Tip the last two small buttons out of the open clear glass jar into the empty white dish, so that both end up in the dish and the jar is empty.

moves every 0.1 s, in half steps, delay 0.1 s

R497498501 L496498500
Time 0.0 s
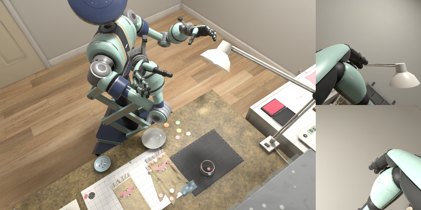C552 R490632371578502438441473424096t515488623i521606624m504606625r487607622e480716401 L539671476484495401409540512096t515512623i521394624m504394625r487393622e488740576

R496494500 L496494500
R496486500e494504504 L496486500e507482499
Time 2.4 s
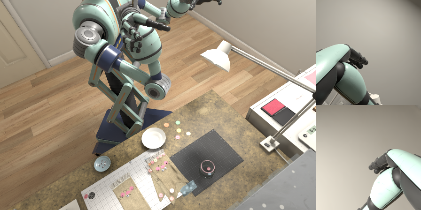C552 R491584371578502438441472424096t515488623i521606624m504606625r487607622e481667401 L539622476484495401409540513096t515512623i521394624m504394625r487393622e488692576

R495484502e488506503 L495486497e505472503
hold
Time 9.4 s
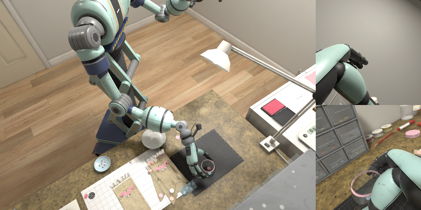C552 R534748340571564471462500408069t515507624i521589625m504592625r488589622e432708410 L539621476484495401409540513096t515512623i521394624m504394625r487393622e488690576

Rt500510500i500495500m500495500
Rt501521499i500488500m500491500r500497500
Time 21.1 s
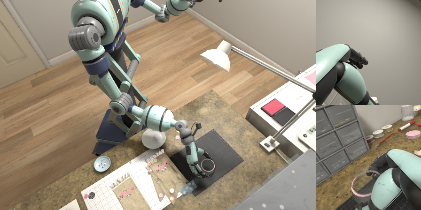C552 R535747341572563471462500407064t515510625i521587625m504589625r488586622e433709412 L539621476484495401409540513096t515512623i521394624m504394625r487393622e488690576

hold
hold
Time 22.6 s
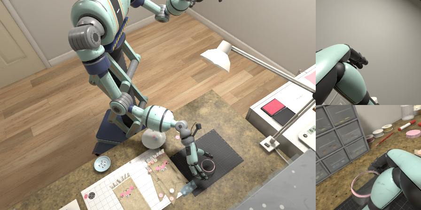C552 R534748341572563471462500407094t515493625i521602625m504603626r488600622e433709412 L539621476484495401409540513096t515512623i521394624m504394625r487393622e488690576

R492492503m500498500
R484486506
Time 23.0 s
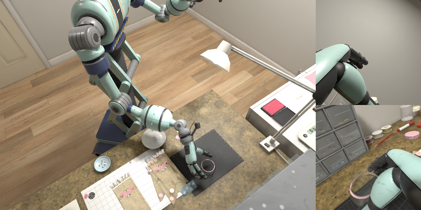C552 R533746341572563471462500407093t515493625i521600626m504601626r488601622e431709413 L539621476484495401409540513096t515512623i521394624m504394625r487393622e488690576

R438442519e455506492
R431432516
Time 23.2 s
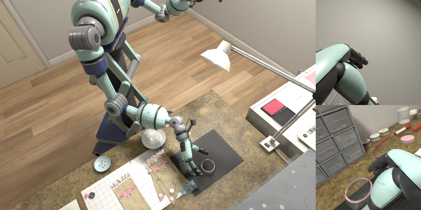C552 R525739344572563471463500407093t515493625i521600626m504601626r488601622e421711413 L539621476484495401409540513096t515512623i521394624m504394625r487393622e488690576

R429428506500502500500
R433426493
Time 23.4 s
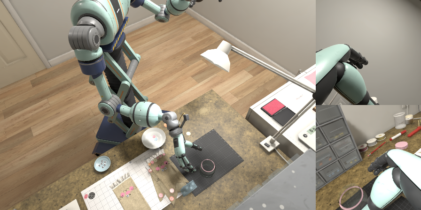C552 R518731345571563471462500407093t515493625i521600626m504601626r488601622e414712413 L539621476484495401409540513096t515512623i521394624m504394625r487393622e488690576

R441432479
R454446467
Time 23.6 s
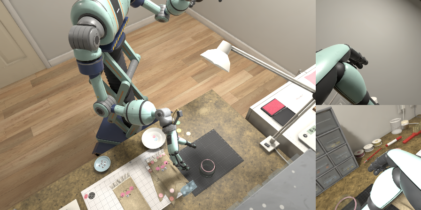C552 R512724343571563470462500407093t515493625i521600626m504601626r488601622e409711411 L539621476484495401409540513096t515512623i521394624m504394625r487393622e488690576

R469462468
R481476475
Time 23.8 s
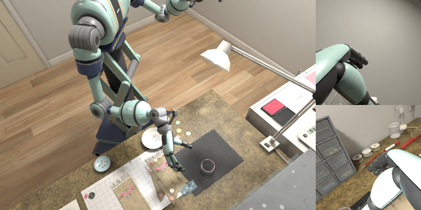C552 R509720340571563471462500407093t515493625i521600626m504601626r488601622e408711409 L539621476484495401409540513096t515512623i521394624m504394625r487393622e488690576

R489486486
hold
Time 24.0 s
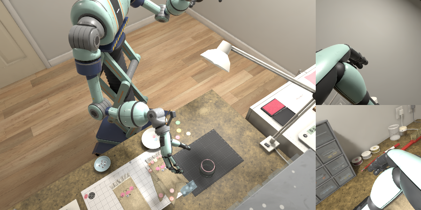C552 R507718338571563471462500407093t515493625i521600626m504601626r488601622e407710407 L539621476484495401409540513096t515512623i521394624m504394625r487393622e488690576

hold
hold
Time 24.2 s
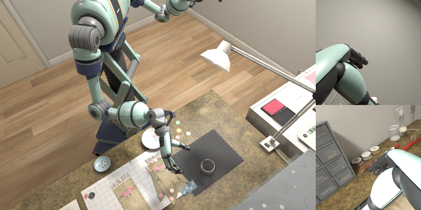C552 R507718338571563470462500407093t515493625i521600626m504601626r488601622e406710406 L539621476484495401409540513096t515512623i521394624m504394625r487393622e488690576

hold
hold
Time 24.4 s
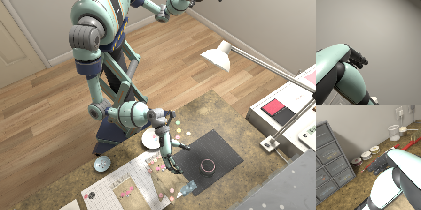C552 R507718338571563470462500407093t515493625i521600626m504601626r488601622e406710406 L539621476484495401409540513096t515512623i521394624m504394625r487393622e488690576

R497500501
hold
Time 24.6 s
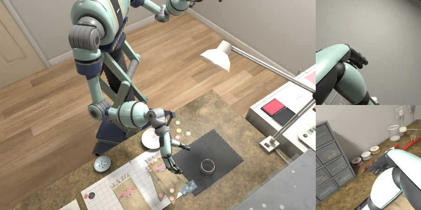C552 R507718338571563470462500407093t515493625i521600626m504601626r488601622e406710406 L539621476484495401409540513096t515512623i521394624m504394625r487393622e488690576

hold
hold
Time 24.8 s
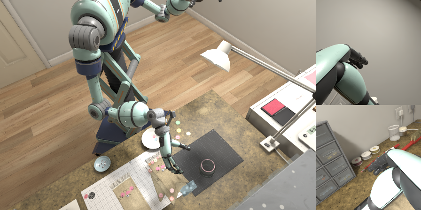C552 R507718338571563470462499407093t515493625i521600626m504601626r488601622e406710406 L539621476484495401409540513096t515512623i521394624m504394625r487393622e488690576

done
